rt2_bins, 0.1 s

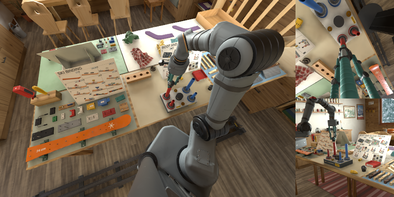R 402 306 255, 0 0 -100, -46 -89 0, 44. Base. Camera -9 205 828, 35 25 -90, 58 -81 0

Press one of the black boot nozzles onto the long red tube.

0 128 128 128 128 128 128 194 128 128 128
